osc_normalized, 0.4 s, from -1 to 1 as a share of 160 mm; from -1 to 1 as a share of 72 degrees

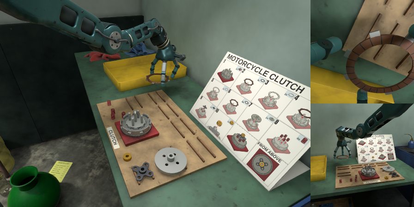R 679 -74 127, 0 0 -100, -77 63 0, 113, tips 0 -40 152, 65 37 153, -69 40 152. Base. Camera -96 -453 546, 73 40 -56, 49 -87 1

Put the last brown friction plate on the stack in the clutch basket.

[-0.347, -0.075, 0.043, 0.000, -0.003, -0.083, -0.32, 0.000, 0.000, 0.000, 0.000, 0.000, 0.000, 0.000, 0.000, 0.000, 0.000, 0.000, 0.000]
